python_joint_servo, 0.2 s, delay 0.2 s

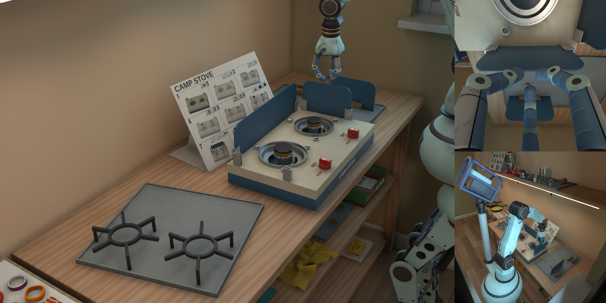R joints -9 14 114 -3 47 40, 425 59 1037, 1 -2 -100, 87 -49 2, 20, tips 0 -18 146, 15 8 146, -16 10 146. Torso joints 309. Base. Camera -269 1634 1714, 51 -71 -49, -82 -57 -4
arm.servo_j([-0.151, 0.252, 1.981, -0.049, 0.812, 0.698])
arm.gripper.move(0.020)
arm.move_thumb(0.000, -0.018, 0.146)
arm.move_index(0.015, 0.008, 0.146)
arm.move_middle(-0.016, 0.010, 0.146)
torso.move(0.309)
base.move(0.000, 0.000, 0.000)

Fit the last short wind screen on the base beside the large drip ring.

arm.servo_j([-0.004, 0.175, 1.933, -0.027, 0.936, 0.533])
arm.gripper.move(0.022)
arm.move_thumb(0.000, -0.019, 0.146)
arm.move_index(0.017, 0.009, 0.146)
arm.move_middle(-0.016, 0.009, 0.146)
